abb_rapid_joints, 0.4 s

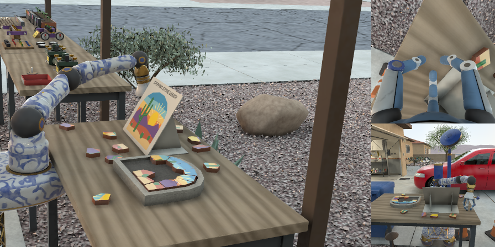R joints -59 74 -92 56 72 89 86, 623 279 40, 20 -11 -97, 9 -99 12, 34, tips 0 -26 147, 21 12 146, -21 12 147. Torso joints 417. Base. Camera -161 -1830 709, 40 87 -30, 92 -40 6
MoveAbsJ [-59.1,74.4,-92.1,55.9,71.6,89.0,85.6], vmax, fine, tool0;
g_MoveTo 33.6;
Set_thumb [0.0,-25.6,146.6];
Set_index [21.1,12.4,146.2];
Set_middle [-21.0,12.3,146.6];
Set_torso [416.7];
Set_base [0.0,0.0,0.0];

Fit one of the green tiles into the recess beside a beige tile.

MoveAbsJ [-55.1,76.2,-94.7,49.0,68.7,88.9,96.7], vmax, fine, tool0;
g_MoveTo 35.3;
Set_thumb [0.0,-26.4,146.6];
Set_index [22.1,13.1,146.3];
Set_middle [-21.7,12.7,146.1];
Set_base [0.0,0.1,0.0];
